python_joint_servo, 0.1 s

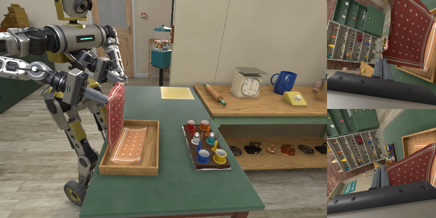R joints 55 90 -67 124 48 -15 -52, 487 -291 284, 83 40 -38, -35 -16 -92, 1. L joints 30 -14 -72 112 -44 -107 -28, 390 -93 273, 93 4 -36, -35 -16 -92, 2. Torso joints 428. Base. Camera 909 -694 543, -39 80 -46, 89 46 4
right.servo_j([0.961, 1.567, -1.177, 2.167, 0.836, -0.265, -0.906])
right.gripper.move(0.001)
left.servo_j([0.518, -0.241, -1.260, 1.950, -0.775, -1.863, -0.490])
left.gripper.move(0.002)
torso.move(0.428)
base.move(0.000, 0.000, 0.000)

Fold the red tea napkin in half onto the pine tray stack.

right.servo_j([0.943, 1.549, -1.187, 2.161, 0.784, -0.273, -0.871])
right.gripper.move(0.000)
left.servo_j([0.493, -0.215, -1.260, 1.952, -0.766, -1.843, -0.466])
left.gripper.move(0.000)
